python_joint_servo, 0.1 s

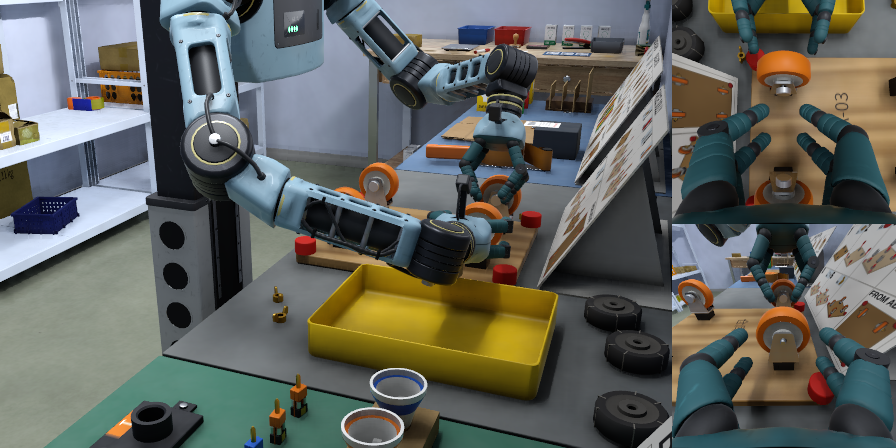R joints 20 35 -31 68 123 -77 -14, 465 -136 934, 1 98 -21, 100 -1 1, 74, tips 18 -45 131, 19 45 131, -19 45 131, -19 -45 131. L joints 36 18 -45 93 59 -84 47, 465 -14 960, -1 -51 -86, -100 1 0, 30, tips 18 24 131, 19 -23 131, -19 -23 131, -19 23 131. Torso joints 803. Base. Camera 658 -1171 1316, -35 87 -34, 93 37 -1
right.servo_j([0.355, 0.617, -0.534, 1.187, 2.145, -1.337, -0.238])
right.gripper.move(0.074)
right.move_thumb(0.018, -0.045, 0.131)
right.move_index(0.019, 0.045, 0.131)
right.move_middle(-0.019, 0.045, 0.131)
right.move_ring(-0.019, -0.045, 0.131)
left.servo_j([0.633, 0.311, -0.791, 1.620, 1.034, -1.464, 0.821])
left.gripper.move(0.030)
left.move_thumb(0.018, 0.024, 0.131)
left.move_index(0.019, -0.023, 0.131)
left.move_middle(-0.019, -0.023, 0.131)
left.move_ring(-0.019, 0.023, 0.131)
torso.move(0.803)
base.move(0.000, 0.000, 0.000)

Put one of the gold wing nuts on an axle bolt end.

right.servo_j([0.346, 0.649, -0.534, 1.274, 2.154, -1.304, -0.180])
right.gripper.move(0.062)
right.move_thumb(0.018, -0.033, 0.131)
right.move_index(0.019, 0.033, 0.131)
right.move_middle(-0.019, 0.034, 0.131)
right.move_ring(-0.019, -0.034, 0.131)
left.servo_j([0.658, 0.324, -0.779, 1.647, 1.033, -1.525, 0.893])
left.gripper.move(0.025)
left.move_thumb(0.018, 0.018, 0.131)
left.move_index(0.019, -0.018, 0.131)
left.move_middle(-0.019, -0.018, 0.131)
left.move_ring(-0.019, 0.018, 0.131)
